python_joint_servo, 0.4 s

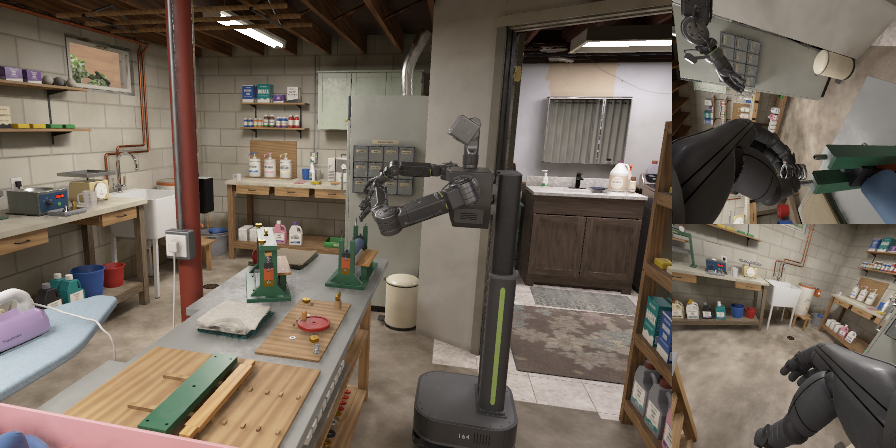R joints 114 82 -112 90 -108 47 -114, 575 -505 311, 36 31 -88, 74 -67 7, 64, tips 13 1 104, 18 77 106, 3 78 106, -10 78 102, -23 77 91. L joints 65 19 -68 103 48 -58 -20, 531 -96 248, 58 -7 -81, -1 100 -9, 10, tips 13 -28 104, 20 -52 105, 5 -49 105, -8 -35 47, -18 -35 43. Torso joints 769. Base. Camera 112 2060 667, 24 -95 -20, -97 -25 2
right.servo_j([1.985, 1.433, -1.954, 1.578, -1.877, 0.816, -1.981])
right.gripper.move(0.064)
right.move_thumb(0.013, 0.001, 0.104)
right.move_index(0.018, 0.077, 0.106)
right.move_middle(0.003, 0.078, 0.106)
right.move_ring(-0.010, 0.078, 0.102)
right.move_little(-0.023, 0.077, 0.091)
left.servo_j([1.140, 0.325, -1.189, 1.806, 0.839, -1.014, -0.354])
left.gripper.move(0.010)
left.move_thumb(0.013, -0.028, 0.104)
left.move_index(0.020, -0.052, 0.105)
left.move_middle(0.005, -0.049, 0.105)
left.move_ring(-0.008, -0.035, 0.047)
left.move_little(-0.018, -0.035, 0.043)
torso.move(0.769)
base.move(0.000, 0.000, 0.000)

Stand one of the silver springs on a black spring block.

right.move_thumb(0.012, 0.001, 0.104)
right.move_little(-0.023, 0.080, 0.090)
left.servo_j([1.075, 0.327, -1.224, 1.771, 0.790, -0.952, -0.371])
left.gripper.move(0.000)
left.move_thumb(0.013, -0.038, 0.101)
left.move_index(0.019, -0.045, 0.103)
left.move_middle(0.004, -0.044, 0.102)
left.move_ring(-0.008, -0.034, 0.048)
